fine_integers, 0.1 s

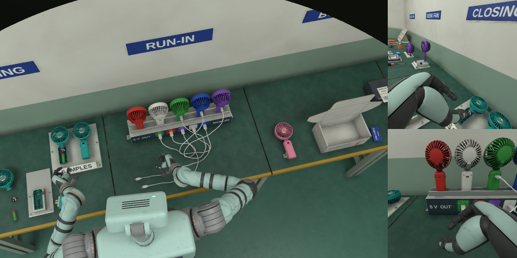R 402 -94 113, 21 69 -69, 95 -30 -1, 11, tips 13 23 105, 13 56 105, 6 36 62. L 402 309 277, 78 -25 -58, -29 -96 1, 11, tips 13 -23 104, 13 -56 106, 5 -36 62. Base. Camera -224 -93 1894, 39 -11 -91, -22 -97 2
40229,-9442,11331,-20368,-14952,-8600,1073,1277,2262,10479,1253,5551,10513,551,3640,6188,40205,30880,27697,26421,-3903,13560,1102,1269,-2273,10444,1274,-5620,10576,542,-3649,6241,0,0,0

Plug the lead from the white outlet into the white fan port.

38807,-7348,8572,-18684,-16076,-8301,1070,1285,2263,10480,1246,5525,10511,547,3649,6208,40205,30897,27691,26409,-3894,13563,1110,1254,-2303,10455,1262,-5580,10496,539,-3655,6258,1,0,0
